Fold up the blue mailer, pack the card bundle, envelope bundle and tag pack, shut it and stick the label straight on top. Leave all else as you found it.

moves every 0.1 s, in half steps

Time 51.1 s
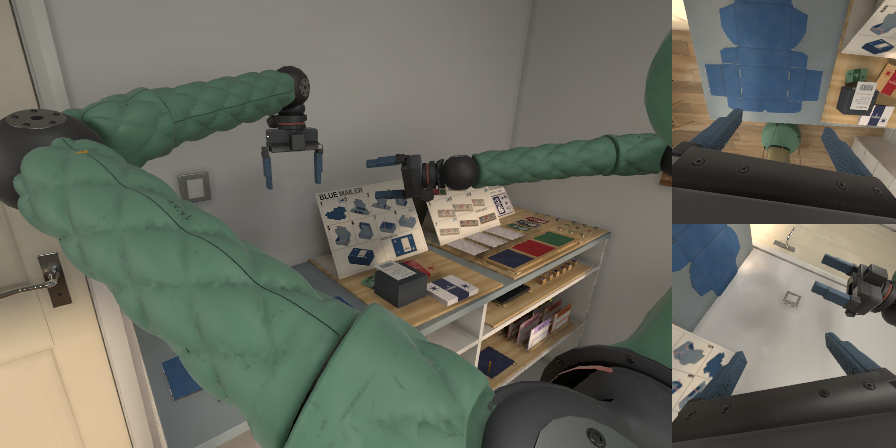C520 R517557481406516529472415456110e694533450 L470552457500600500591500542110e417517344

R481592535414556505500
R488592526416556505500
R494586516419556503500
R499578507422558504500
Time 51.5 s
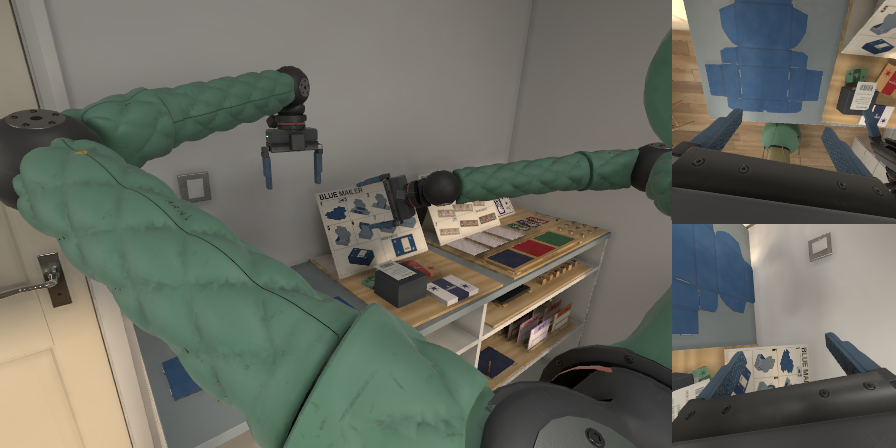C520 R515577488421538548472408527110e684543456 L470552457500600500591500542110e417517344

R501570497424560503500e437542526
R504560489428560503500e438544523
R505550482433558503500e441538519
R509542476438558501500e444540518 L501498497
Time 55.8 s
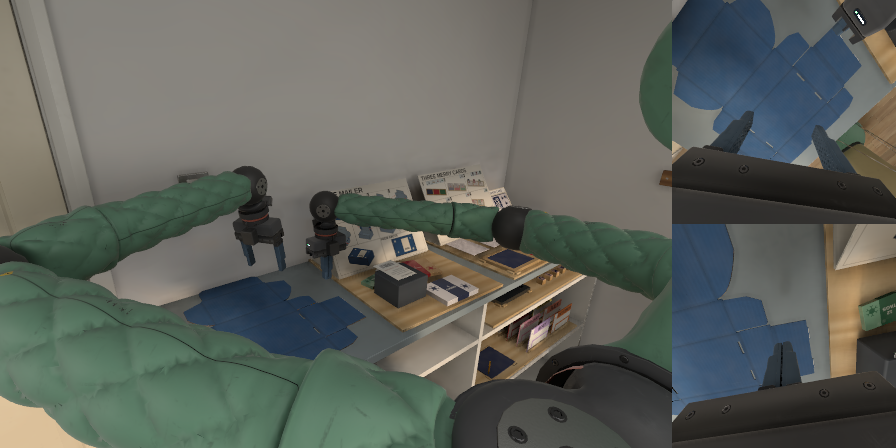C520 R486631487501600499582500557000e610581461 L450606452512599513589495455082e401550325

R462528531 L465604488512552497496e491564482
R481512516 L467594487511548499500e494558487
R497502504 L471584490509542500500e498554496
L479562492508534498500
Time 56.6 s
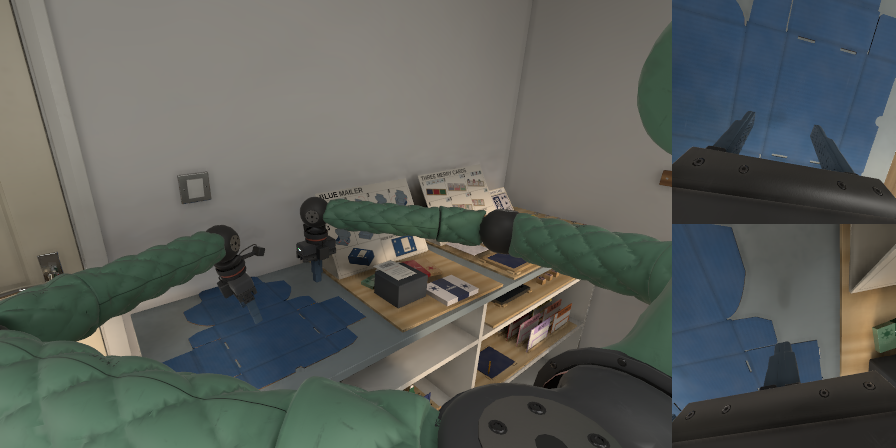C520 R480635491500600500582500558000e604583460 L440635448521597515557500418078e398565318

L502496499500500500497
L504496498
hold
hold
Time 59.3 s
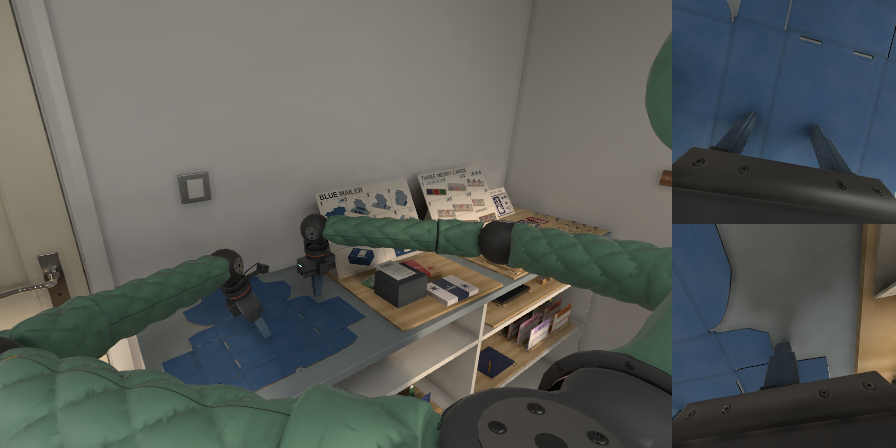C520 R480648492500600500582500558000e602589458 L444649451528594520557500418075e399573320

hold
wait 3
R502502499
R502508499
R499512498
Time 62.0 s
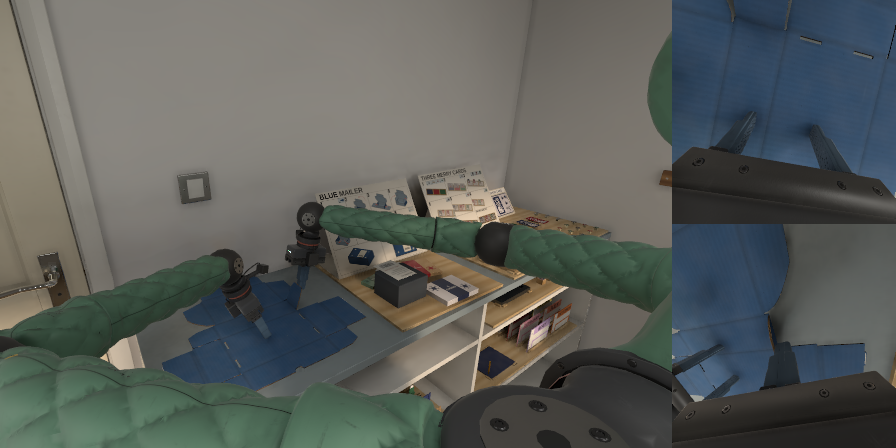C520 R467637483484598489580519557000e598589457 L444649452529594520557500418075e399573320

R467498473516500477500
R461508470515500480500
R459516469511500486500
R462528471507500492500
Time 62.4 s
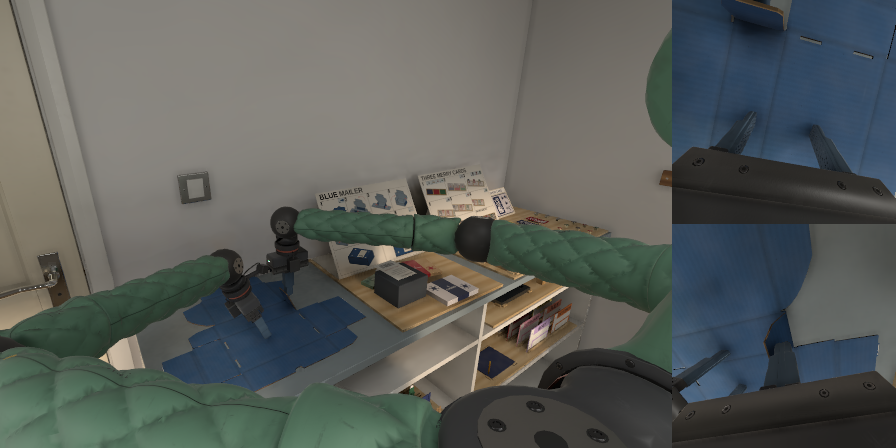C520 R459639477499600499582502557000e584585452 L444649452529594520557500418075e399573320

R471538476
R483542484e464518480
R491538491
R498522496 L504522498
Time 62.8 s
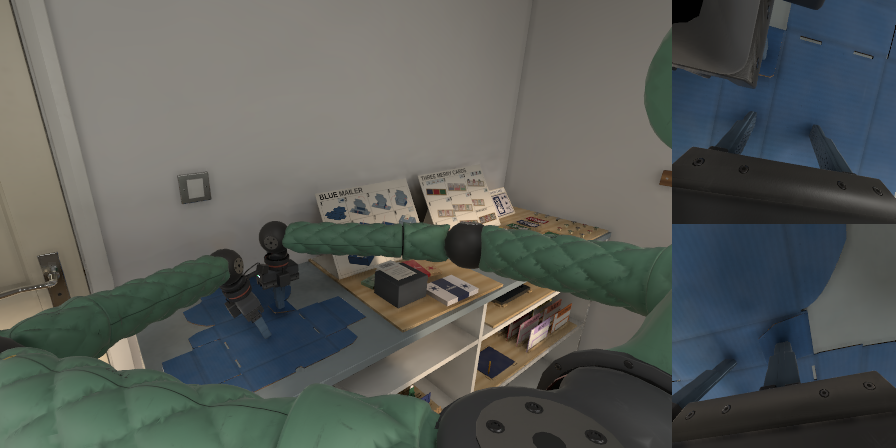C520 R454648474500600500582500557000e578588449 L444649452528594520557500418075e399573320

R504506498500498500500
R516470501500486500500
R533434500500470500500
R550426480500454500500
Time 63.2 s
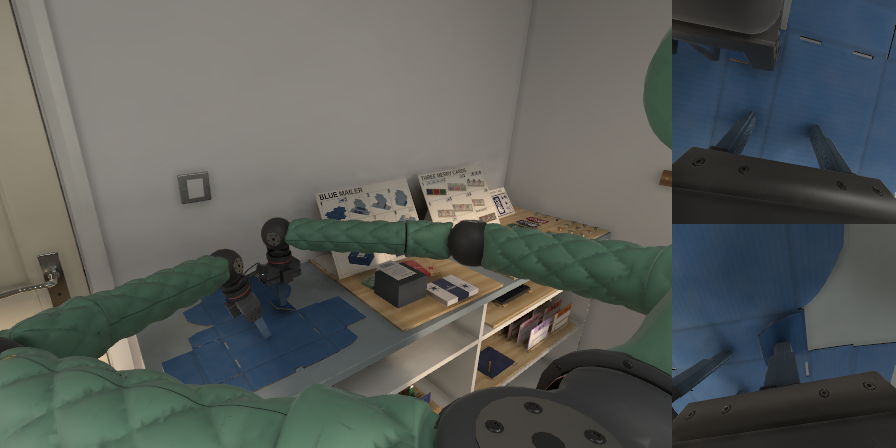C520 R457642474500600500575500566000e582585451 L444649452528594520557500418075e399573320

R557444453500438500500e550480525
R558472435499432498500e550490521
R556486427497430499500e548500517
R554496423497432499500e542508513
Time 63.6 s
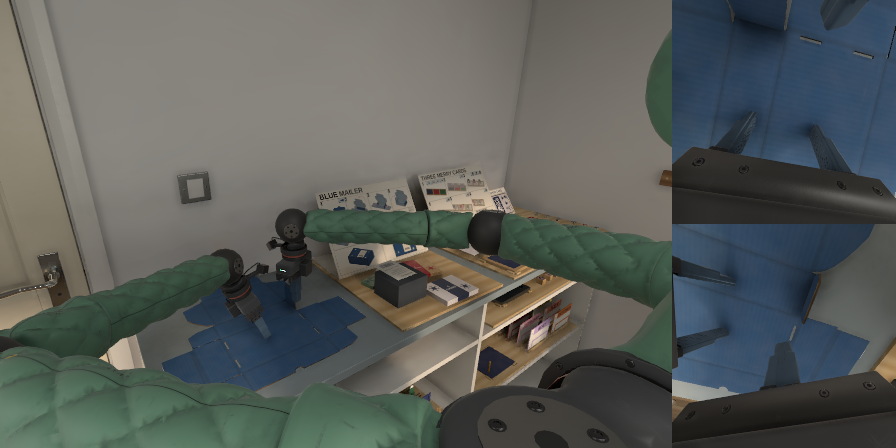C520 R469635461500600500536500593000e595582457 L444649452528594520557500418075e399573320

R553498421499432498500e538508511
R552504413500432500500e533508509
R549508408498432501500
R541518401497436499500
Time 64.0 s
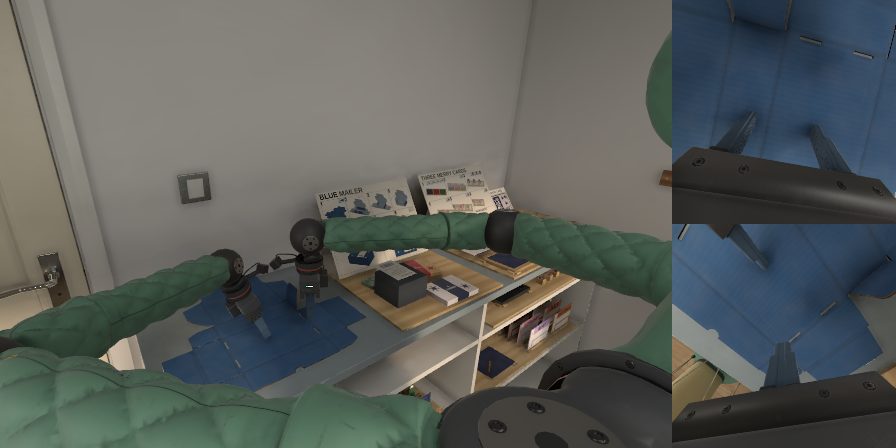C520 R480636443499600501486499599000e605583460 L444649452528594520557500418075e399573320

R534526391499438498500
R524530398499448498500e493520494
R518534407497456499500e488520493
R511536435497472499500
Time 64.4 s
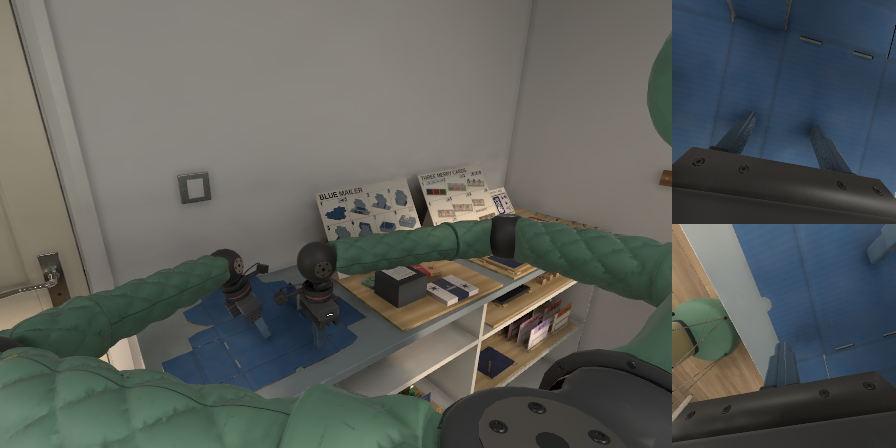C520 R485642422500600500448500585000e605587459 L444649452528594520557500418075e399573320

R504534463500486500500
R503522483
hold
hold
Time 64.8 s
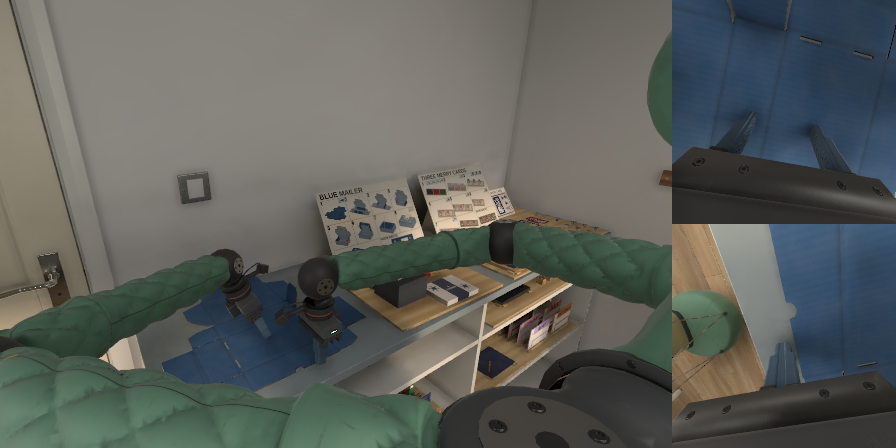C520 R486648417500600500443500582000e605589458 L444649452528594520557500418075e399573320

hold
R500506500
R498516501
R498516501
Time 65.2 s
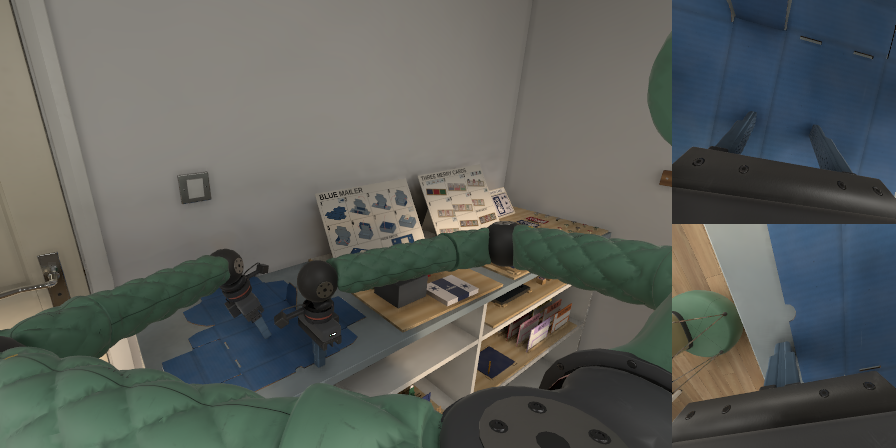C520 R485650417500600500443500582000e604591458 L444649452528594520557500418075e399573320

R499510503
R496504506
R494500510
R494500512
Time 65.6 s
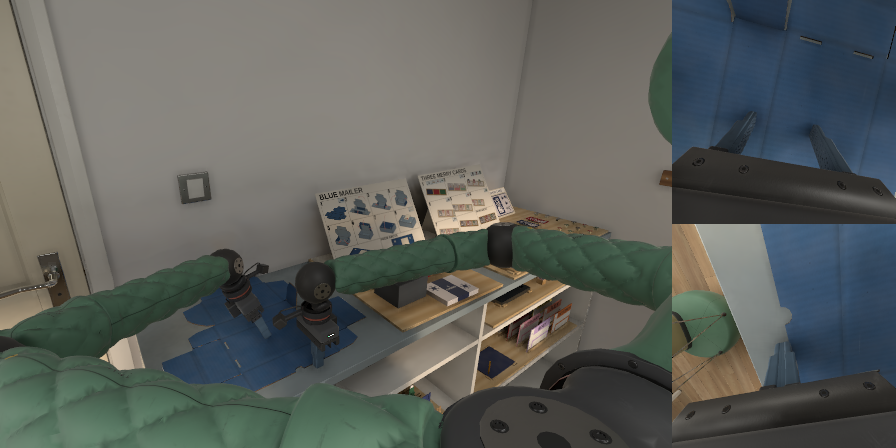C520 R484651418501600500443501582000e604591458 L444649452528594520557500418075e399573320

R497498508
R497494508
R497490508506500504500
R495484509514500511500
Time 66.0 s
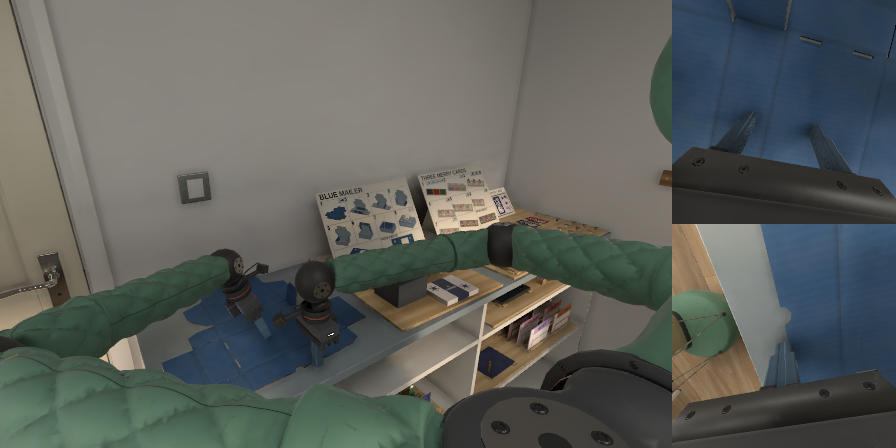C520 R484650418499600501442498582000e603591458 L444649452528594520557500418075e399573320

R496482511521500517500
R494480512527500520500
R493478514533500522500
R491474518534500524500
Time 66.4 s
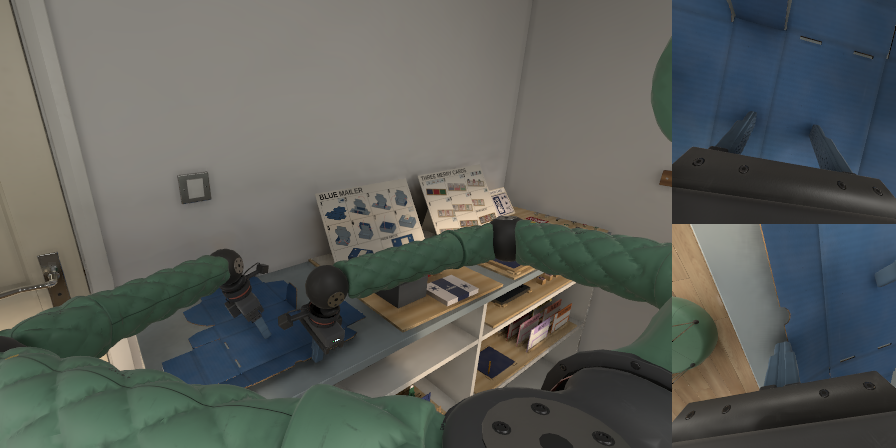C520 R483646419486597521444475579000e606587459 L444649452528594520557500418075e399573320

R488472521531502523500e503474505
R485472525526502518500
R481474531520500515500
R479480534511500508500
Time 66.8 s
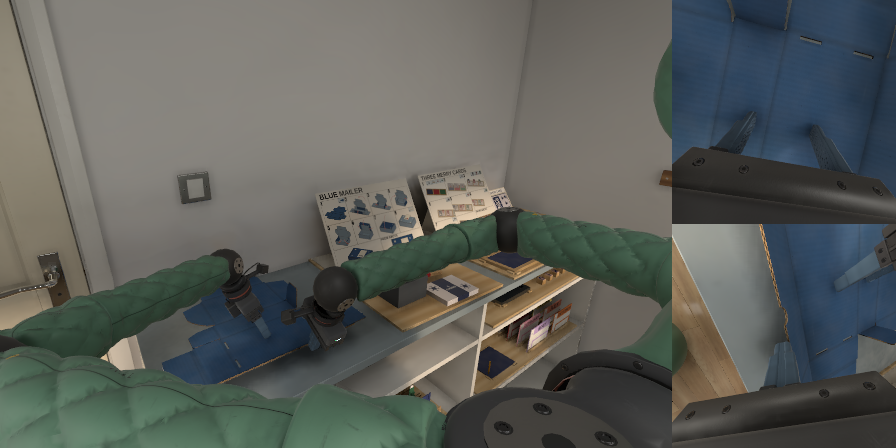C520 R481640423475590536448456574000e606582460 L444649452528594520557500418075e399573320

R478484537
R480488532
R483492530500500500500
R480498532497500499500
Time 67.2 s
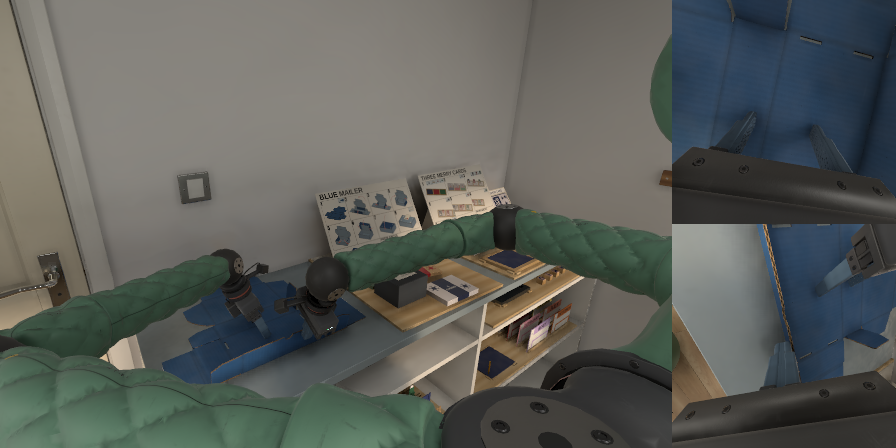C520 R476638429475590536448456574000e605580460 L444649452528594520557500418075e399573320

R478504537496500497500
R475506541500500500500
R474508539504500503500
R479514534506500504500
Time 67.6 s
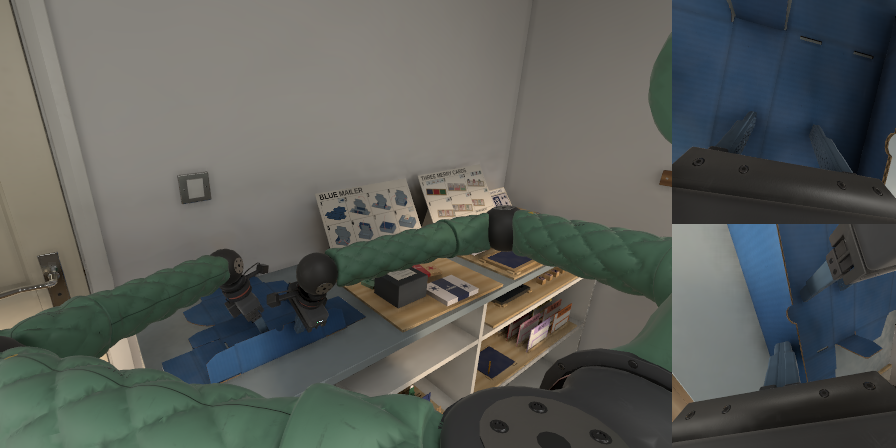C520 R471640437475590536448456573000e603581460 L444649452528594520557500418075e399573320

R482516528507500506500
R490512520507502506500
R499504507504502505514e497502499
R525490482497500499500
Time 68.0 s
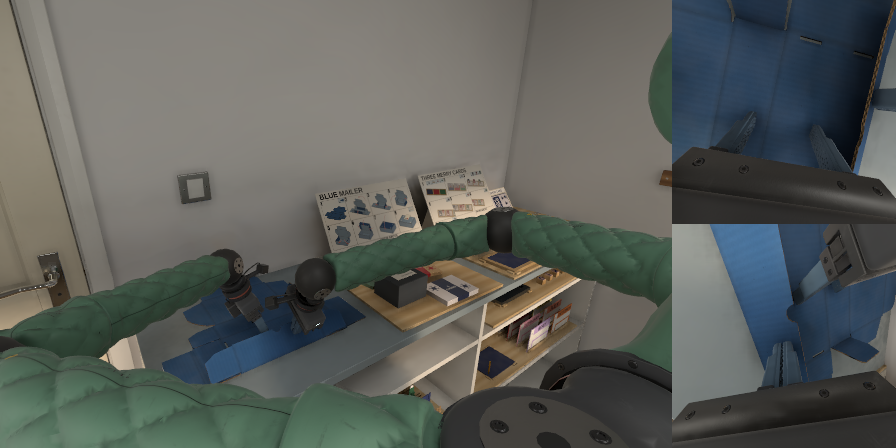C520 R469642439473588539450453572013e603582459 L444649452528594520557500418075e399573320

R553478457490500494540
R586484444480500485500
R609496446472500478535
R622508460466500476500e575512513
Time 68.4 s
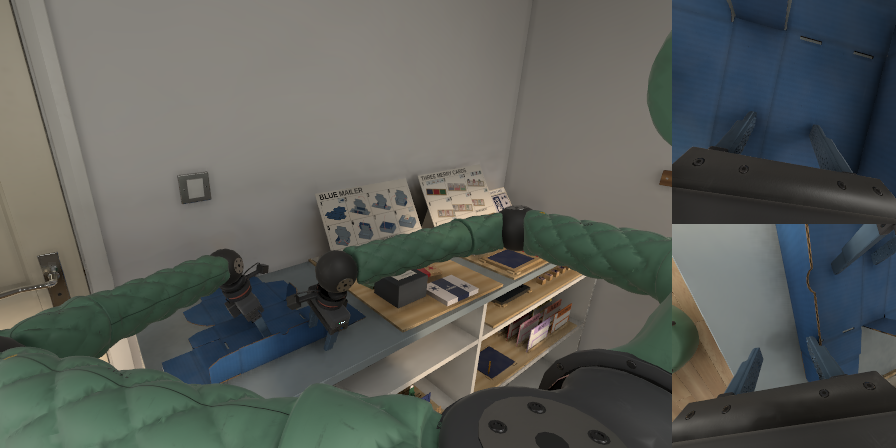C520 R488640428483596524445471578070e612582462 L444649452528594520557500418075e399573320

R623516475466500476534e583514512
R609520492467500478500e576520506
R588522504471500481500e563522501
R558520510480500485500
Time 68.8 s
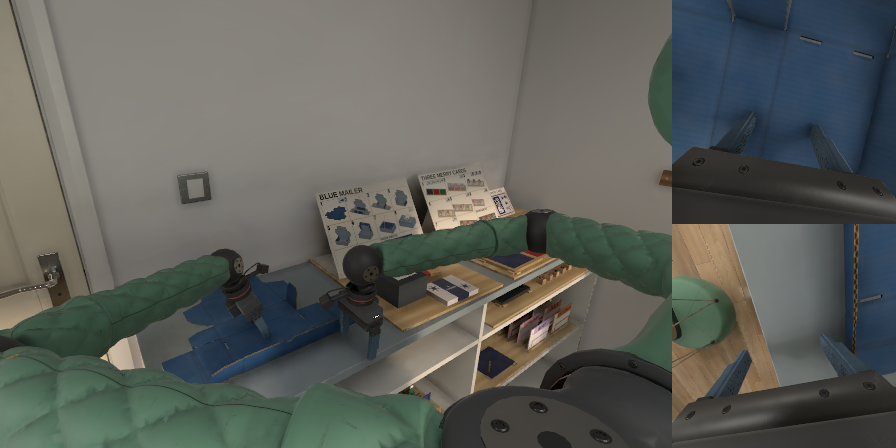C520 R509645428498600502442497582096e629584463 L444649452528594520557500418075e399573320

R529514510
R512508507
R507502506499500498500
hold
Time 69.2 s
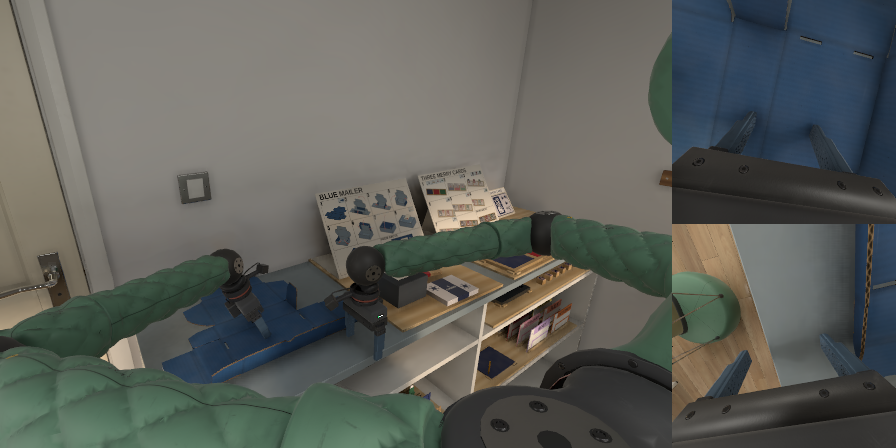C520 R512647429500600500442500582096e633586463 L444649452528594520557500418075e399573320

hold
hold
R484498527488500517500
R464498555477502531500
R460500565476502534500
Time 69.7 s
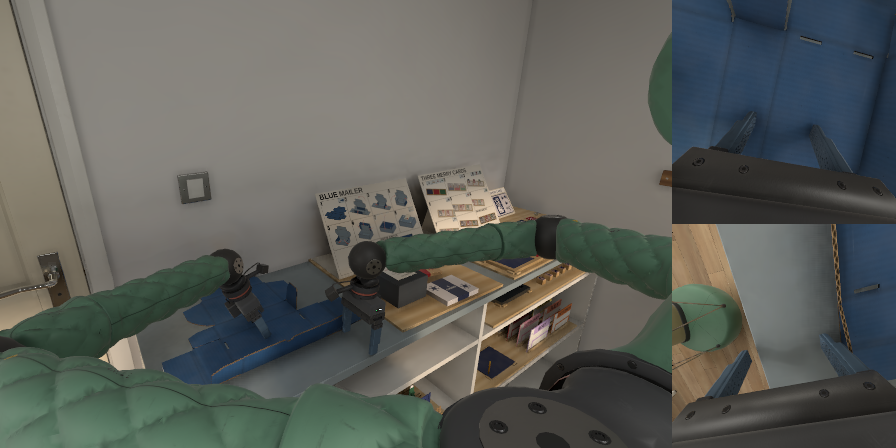C520 R508646435489599492443501582096e638590463 L444649452528594520557500418075e399573320

R459500557480500532500
R449498542487500519500e488524494
R440498528498500505500
R435496507511500486500
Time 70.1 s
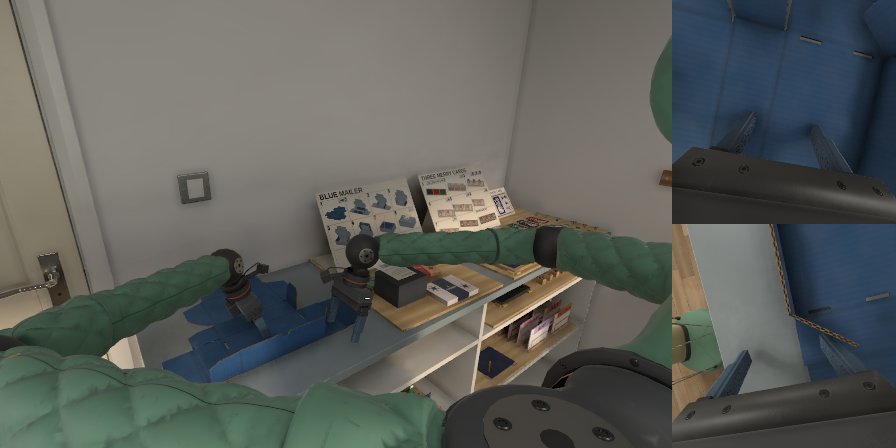C520 R497647445476595482442501582096e635594462 L444649452528594520557500418075e399573319

R438498490522502472487
R445496473527500467500
R456498463523500469462
R468498464514500482500
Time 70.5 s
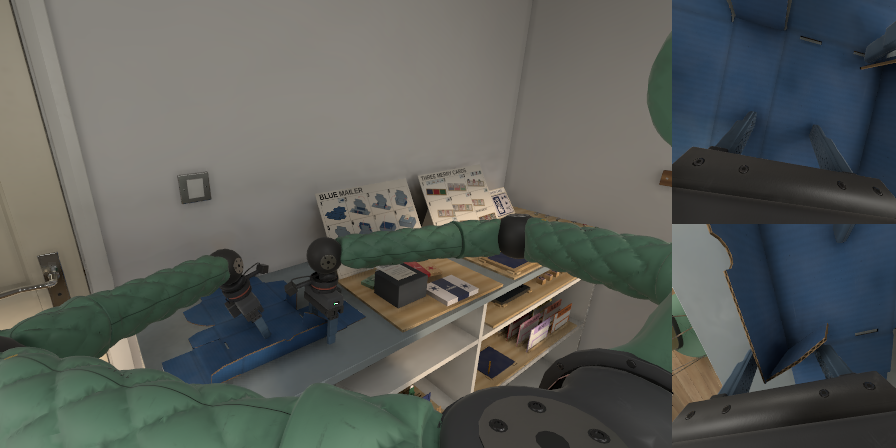C520 R484647440498600498443501582062e610586461 L444649452529594520557500418075e399573320

R481498474505500496464
R490496485
R494498496500500500477e485498496
R495498504
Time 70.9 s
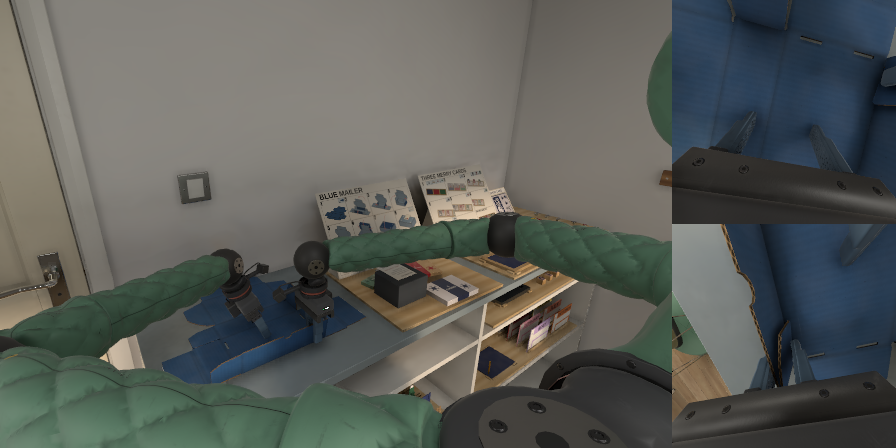C520 R481647438500600501443499582016e605584460 L444649451528594520557500418075e399573320

R498498501
R500498500
hold
hold
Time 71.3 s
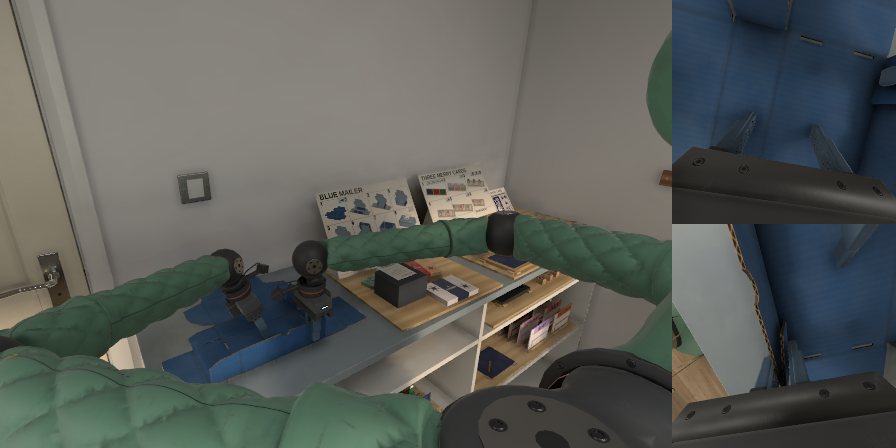C520 R480647438500600500443500582013e605584460 L444649451528594520557500418075e399573320

R499488498500500500513
R500476500500500500517
R500458500
R500446500498500501518
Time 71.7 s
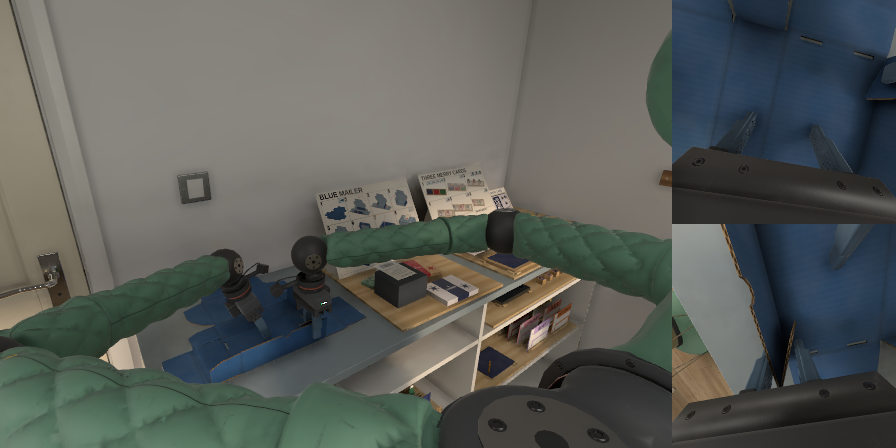C520 R480642438500600501443500582030e604582460 L444649451528594520557500418075e399573320

R498436501
R494432505496500502515 L501518497
R474444515492500511500e488488499 L494496487497500504500
R454466524485500520513e489510496 L485466474494500507500
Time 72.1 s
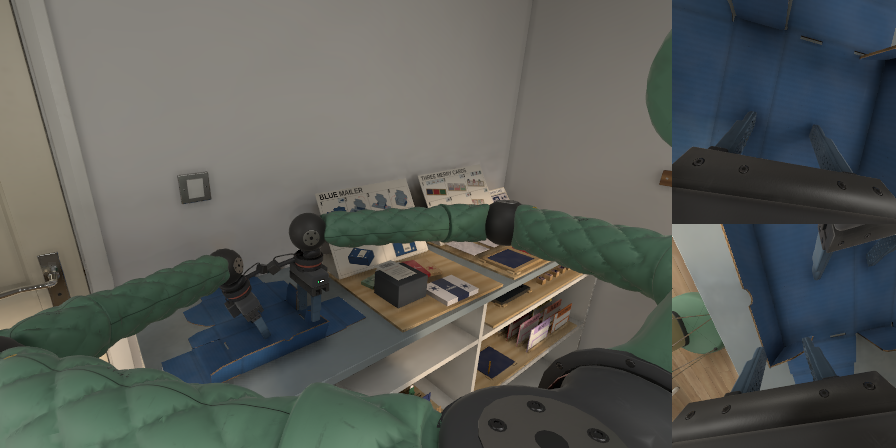C520 R477629440496600497443500582051e604577460 L443649451528594519557500418075e399572319

R445494524483500524500 L478426462495500509500
R445510519483500526500 L477400451494500512504
R455530508488500521500 L488412428493500512500
R464550499492500515500 L499430410491500513508e488464451
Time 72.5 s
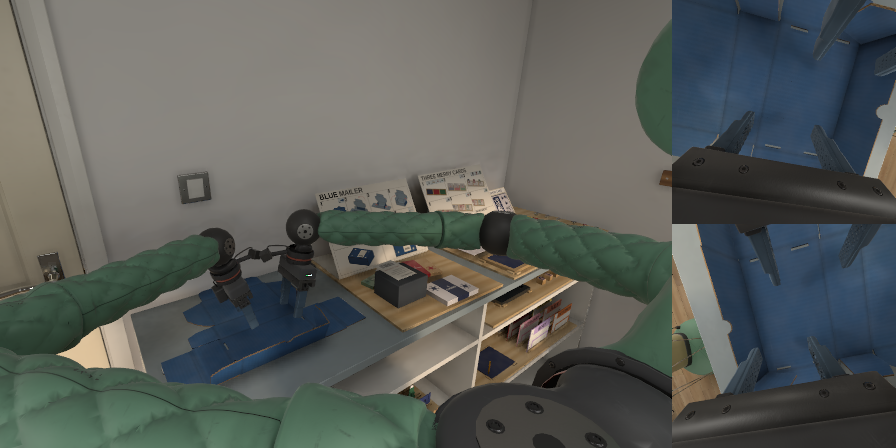C520 R465632445480597485443501582064e602585459 L439633440520597515557501418079e396564309

R473554491494500512500 L510462396490500511500e489474443
R480552490495500509503 L520484389490500511504
R482544491496500506500 L527496383490500511500
R485534492496500506500 L527496385490500511505
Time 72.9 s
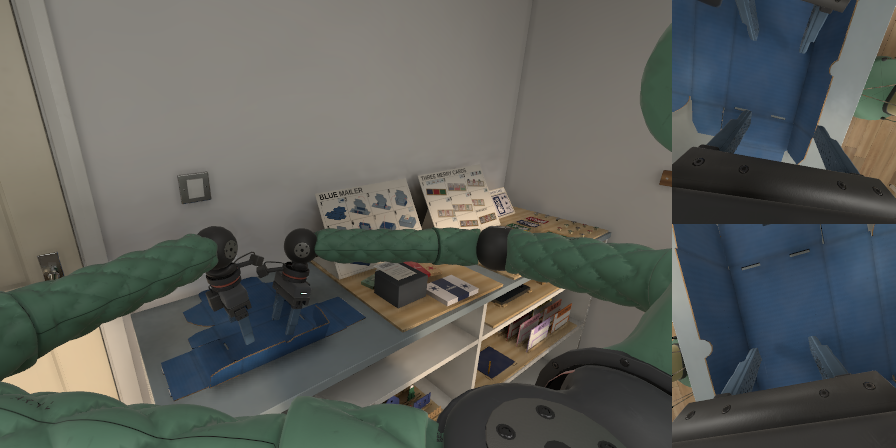C520 R459643443475595482443501582067e600593456 L442628417512599509557501418087e393560293

R492526493 L528496382490500511500e496498436
R496518495499500503500 L529498384490502511504e498498439
R499512498 L526512388490502511500e499504441
R502512499 L520532398491500509500e498512445
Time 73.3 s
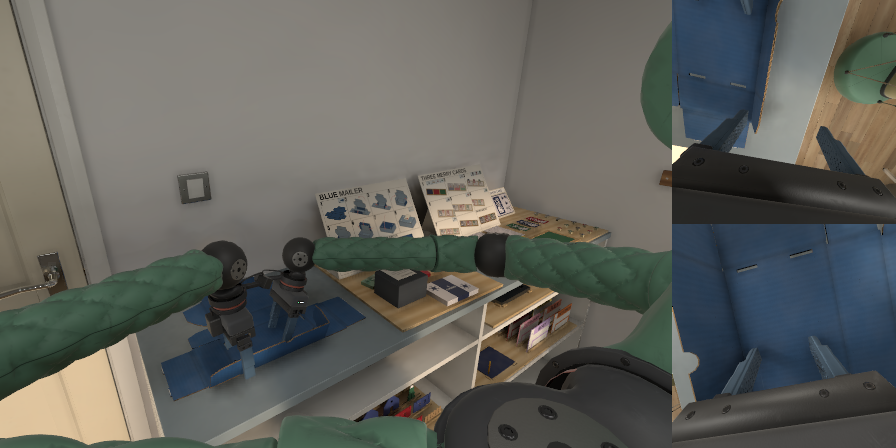C520 R457648442473594480442500582067e599597455 L447628392503600503557501418096e392559277

R503510501 L509558431494500505500e501516469
R502508499 L501576469
R503506501 L498570490498500501500
R502510499 L496552497
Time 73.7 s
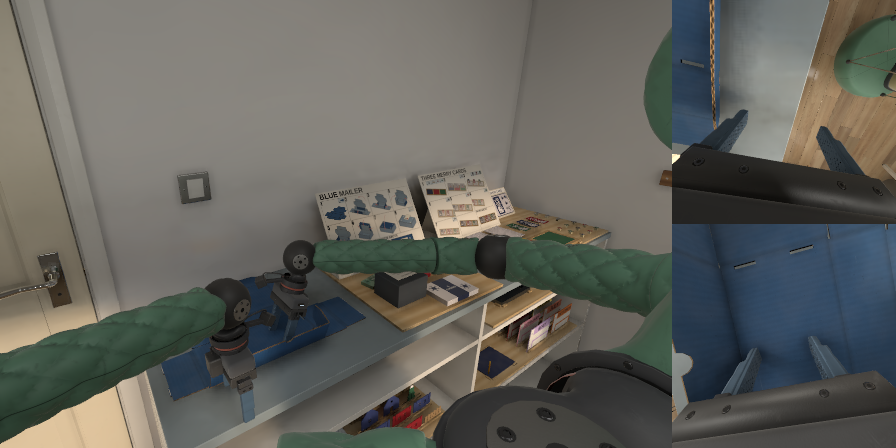C520 R457649442472594480443500582067e600598455 L447643383500600500557500418096e393563272

R502514499 L499528498
R502518499
hold
hold
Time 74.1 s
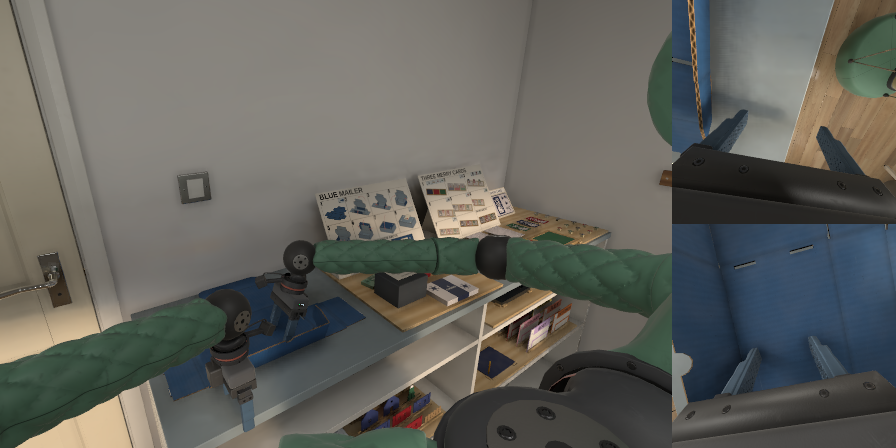C520 R457649442472594480443500582067e599598455 L447646383500600500557500418096e393564272

hold
hold
L503498501
L501498502
hold
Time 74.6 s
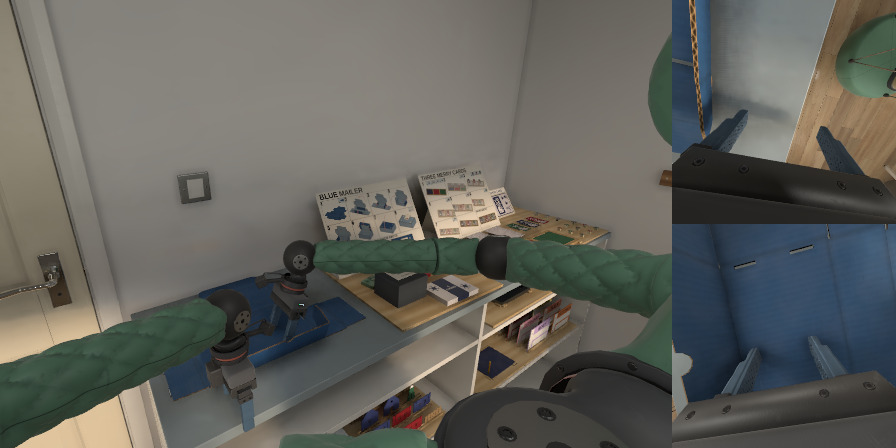C520 R457649442472594480443500582067e599598455 L447647383500600500557500418096e393565272

hold
hold
L478498528510500484500
L453496555521500470500
R502520499500500500500 L450496562526500466500
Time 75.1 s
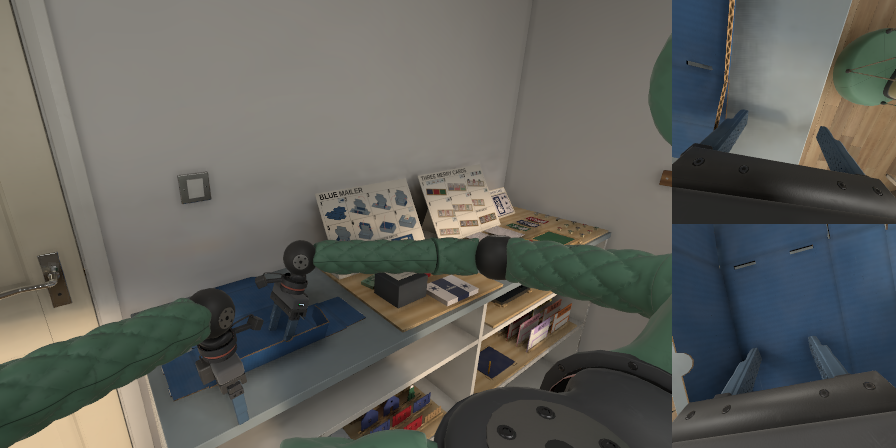C520 R457649442472594480443500582067e599598455 L442647389511599507557500418096e393565269

L460496561523500469500
L477496564514500482500e498504532
L495498569503500496500e496502566
L519498564490500516500e498496603
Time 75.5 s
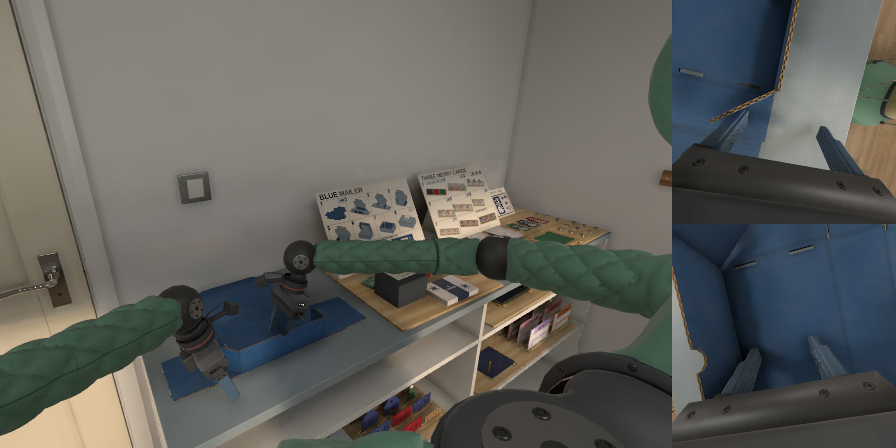C520 R457649442472594480443500582067e600599455 L436647403525595517557499418096e393566274

L534496557481500531487
L545494543477500535500
L550496531480500532460
L546498518487500519469
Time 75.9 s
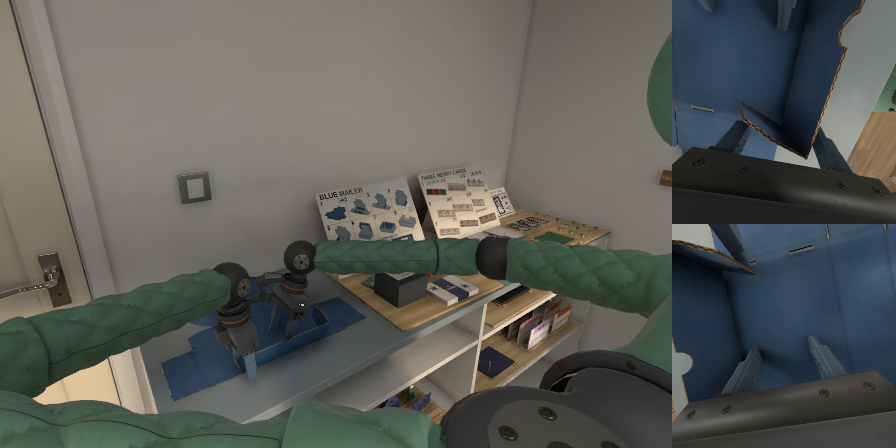C520 R457649442472594480443500582067e600599455 L444647413503600502557500418065e394564298

L536496510494500507461
L520496506
L507498506500500500490
L499498507500500500486
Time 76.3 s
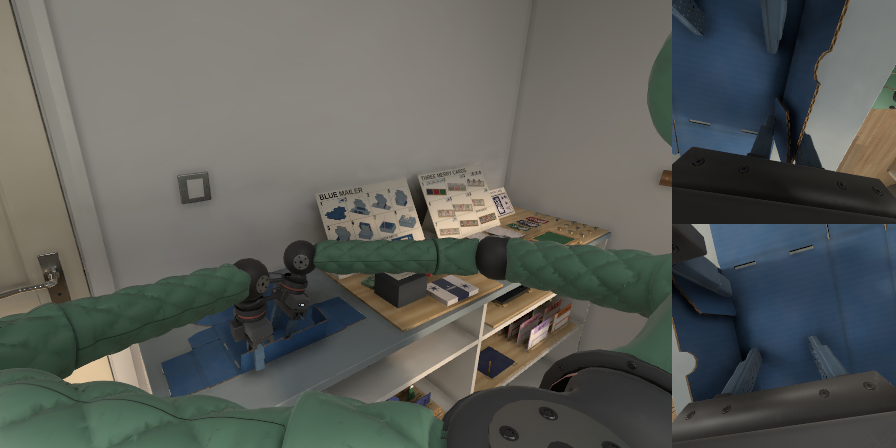C520 R457649442472594480443500582067e599599455 L449647414500600500557500418025e395564304

L495498509
R502520499
L502498499
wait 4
L501498497
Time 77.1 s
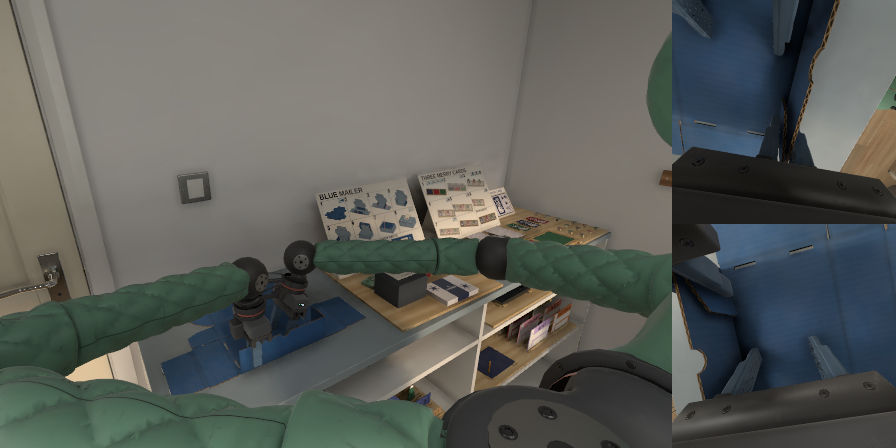C520 R457649442472594480442500582067e599599455 L448646416500600500557500418013e395564305

hold
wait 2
L502488499500500500513
L500474500500500500515
L500438500e499476503
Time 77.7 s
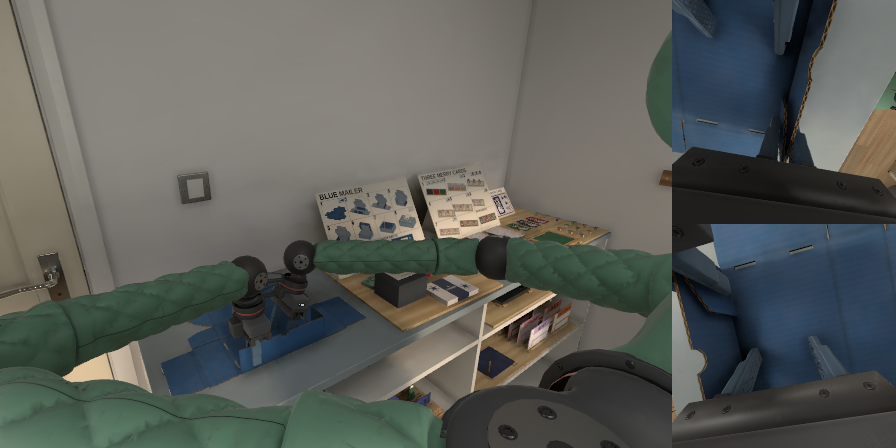C520 R457649442472594480442500582067e599598455 L448645416500600500557500418013e395563304

Re489516492 L493408503500496500511e500464500
Re488508494 L471408514500480500500e500470500
L444424527499460498488e502478504
L421456538499442498500
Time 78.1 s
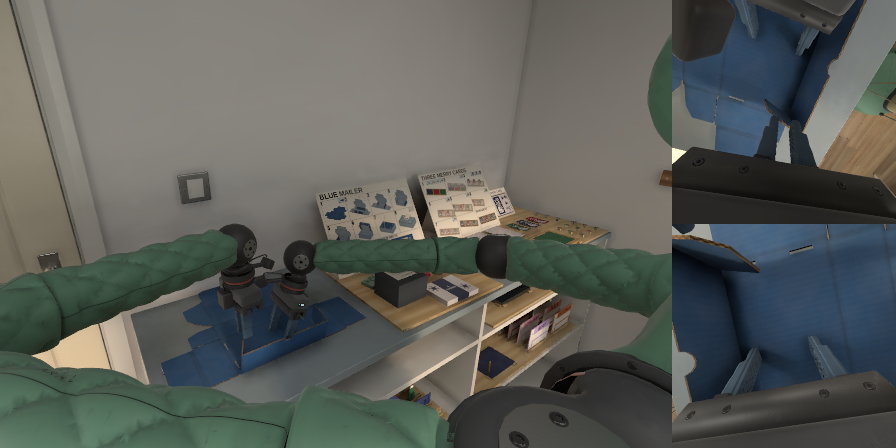C520 R457649442472594480442500582067e599598455 L441627419500600500569500427016e395556302

L411486542500432500494
L412506539498428501500
L416516533498428501500e504506522
L425526524501428502500
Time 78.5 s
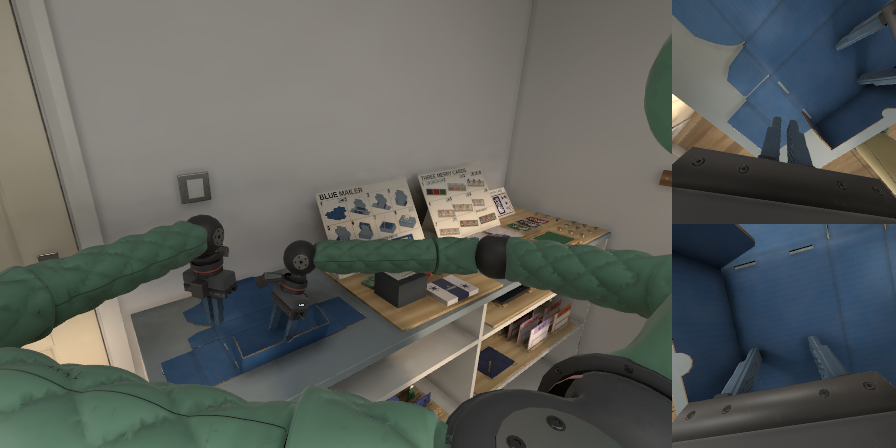C520 R457649442472594480442500582067e599598455 L422627427501600499596499472010e395556305

L430532520501428502496
L432538519501428502500
L435538517501430502495e505518529
L441544515501434502500e507516530
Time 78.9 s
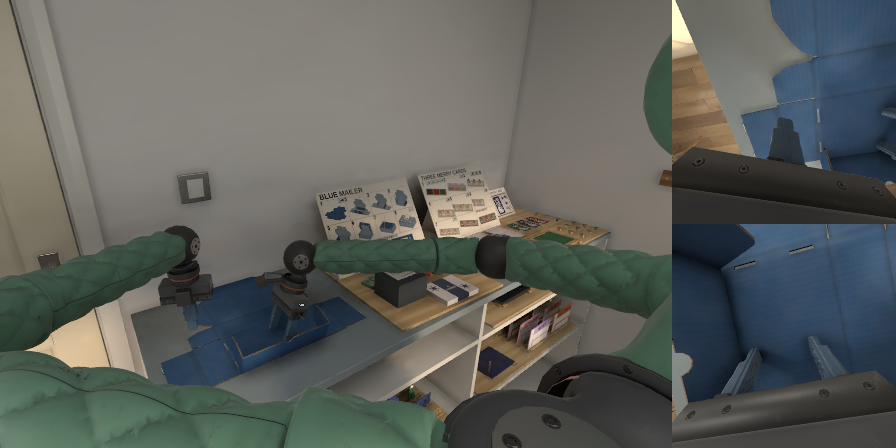C520 R457649442472594480442500582067e600598455 L406635432501600500597500526000e395560307

L449548513501442502500
L466556507500458500500
L484548503501476502500
L496530500501488502500
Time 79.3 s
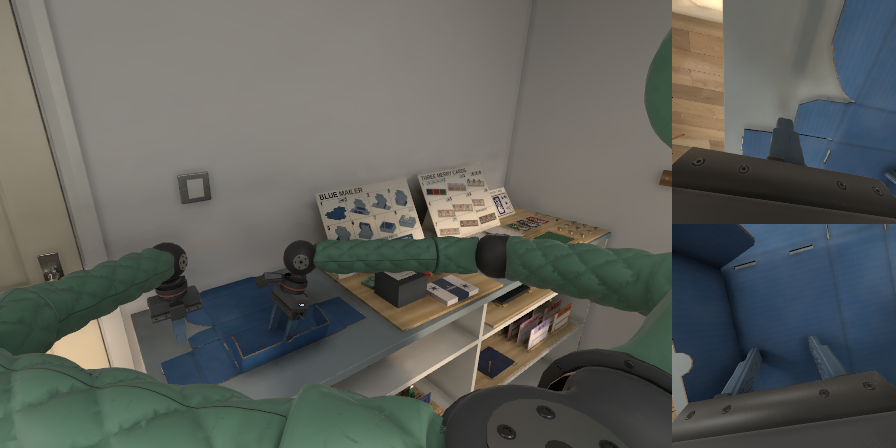C520 R457649442472594480442500582067e600597455 L398647434500600500583500556000e396564310

hold
hold
hold
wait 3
L503496501
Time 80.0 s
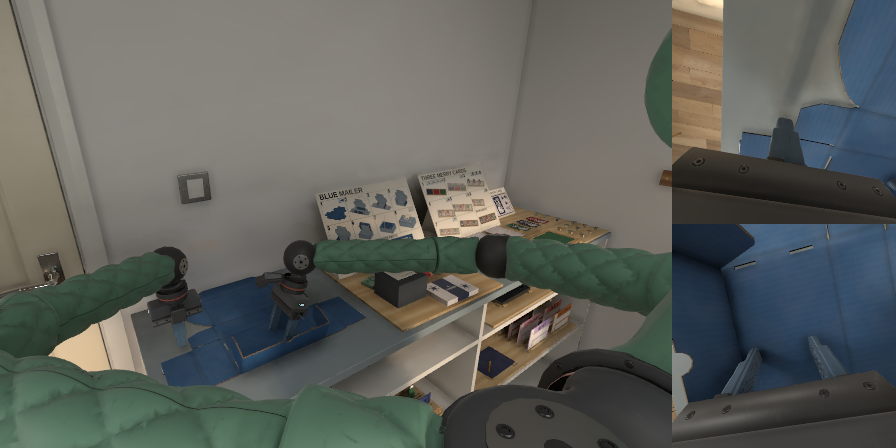C520 R457649442472594480442500582067e600597455 L398648434500600500582500557000e396564310

hold
hold
hold
L503506501
L504512503
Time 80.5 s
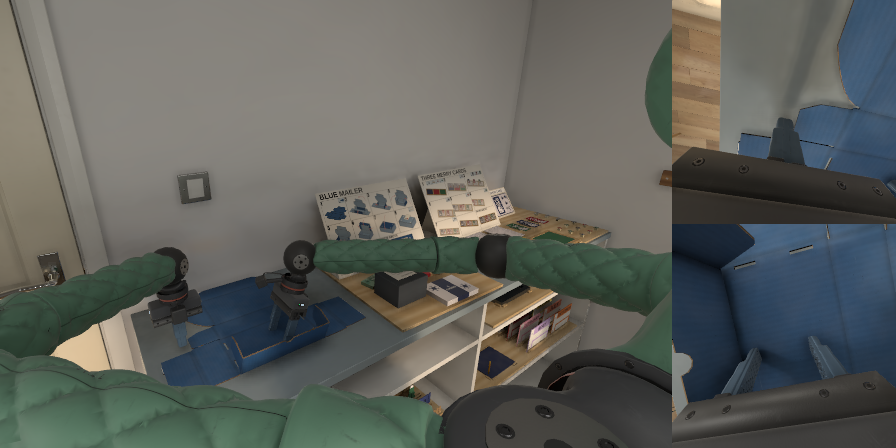C520 R457649442472594480442500582067e600598455 L398649434500600500582500557000e396565310

L505514502
L505508502
L508504503
L512502506
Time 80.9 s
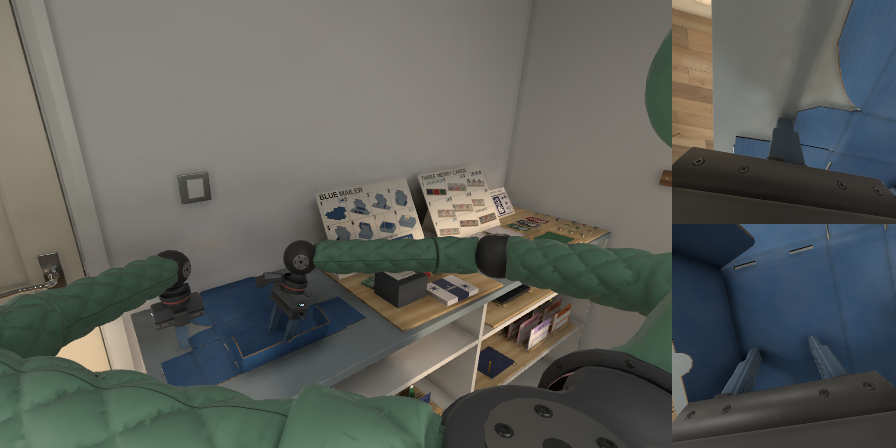C520 R457649442472594480442500582067e600597455 L399651435500600500582500557000e396566311

L512500507
L512500506
L508496503501500497500
L508490503504500494500
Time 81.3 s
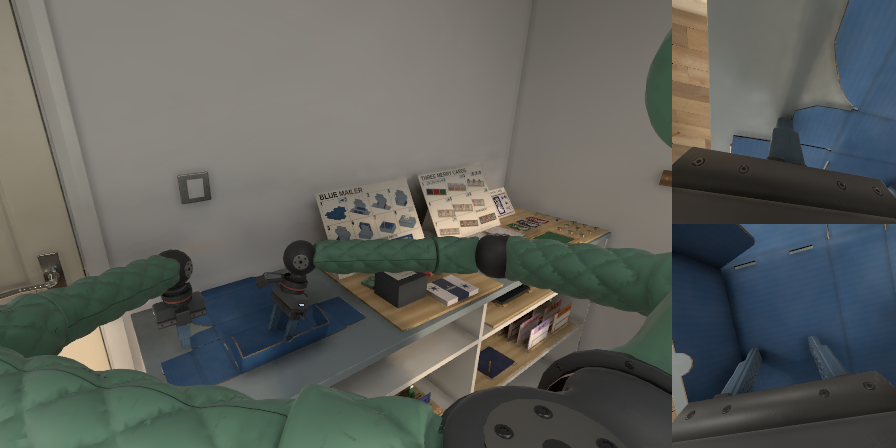C520 R457649442472594480442500582067e600597455 L400651435501600500582500557000e397566312

L508484503510500489500
L509480505515500480500e498510486
L512478506518500474500e497514484
L514476507520500473500e497518484
